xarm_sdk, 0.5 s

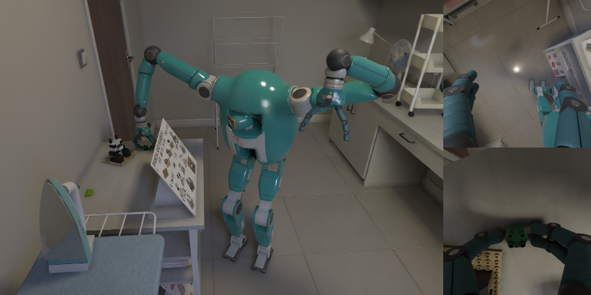R 191 -584 754, -1 2 -100, -29 96 2, 39, tips 0 -29 129, 12 27 131, -12 28 130. L 359 379 1152, 22 0 -97, 0 -100 0, 126, tips 0 75 145, 12 -74 147, -12 -74 147. Base. Camera 1335 498 1618, -77 -40 -49, -46 89 -1
right.set_servo_cartesian([190.8, -584.2, 754.1, 179.1, 0.0, -163.3])
right.set_gripper_position(264)
right.move_thumb(0.0, -28.7, 129.4)
right.move_index(11.5, 27.5, 130.5)
right.move_middle(-11.5, 27.7, 130.3)
left.set_servo_cartesian([358.8, 379.2, 1152.2, -179.9, -12.9, 0.1])
left.set_gripper_position(850)
left.move_thumb(0.0, 75.1, 145.4)
left.move_index(11.5, -74.1, 146.5)
left.move_middle(-11.5, -74.1, 146.5)
base.move(0.0, 0.0, 0.0)

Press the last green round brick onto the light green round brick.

right.set_servo_cartesian([190.8, -584.2, 754.1, 179.1, -0.1, -163.3])
right.set_gripper_position(58)
right.move_thumb(0.0, -14.6, 129.6)
right.move_index(11.5, 12.5, 130.6)
right.move_middle(-11.5, 11.7, 130.4)
left.set_servo_cartesian([358.9, 379.1, 1152.0, -179.9, -12.8, 0.1])
base.move(0.1, 0.0, 0.0)
